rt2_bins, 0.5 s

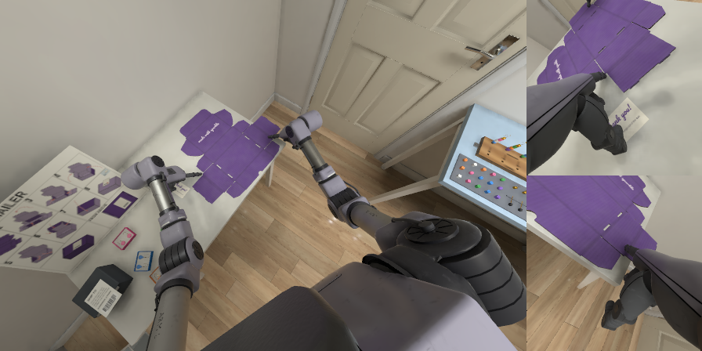R 491 -345 810, -25 -11 -96, 89 38 -27, 62, tips 16 17 109, 31 149 89, 5 40 64, -11 38 59, -27 36 54. L 575 187 811, -6 26 -96, -23 94 27, 59, tips 15 -17 108, 30 -143 98, 5 -40 64, -11 -37 59, -27 -36 54. Base. Camera 205 -27 1583, 27 -16 -95, -52 -86 0

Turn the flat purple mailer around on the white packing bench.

0 141 134 128 128 128 128 97 128 128 128 128 124 132 128 128 128 128 128 128 128 128 128 122 133 128 128 128 128 93 128 128 128 129 121 119 128 128 128 128 128 128 128 128 128 128 128 128
